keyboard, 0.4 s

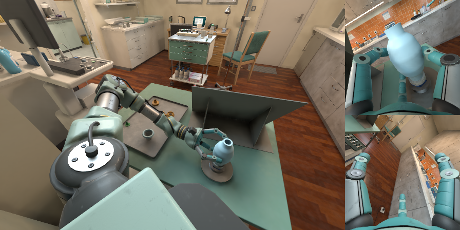R 530 313 -291, 41 7 91, 86 -37 -36, 142, tips 0 -82 147, 71 41 147, -71 41 147. L 188 434 281, 86 0 -52, -51 -9 -85, 71, tips 0 50 146, 34 -18 146, -35 -20 146. Base. Head 50 42. Camera 547, 0 67 74, 100 0 0

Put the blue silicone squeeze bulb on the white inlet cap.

L> z3 thumb 0 25 4 index 6 -14 3 middle -10 -18 4
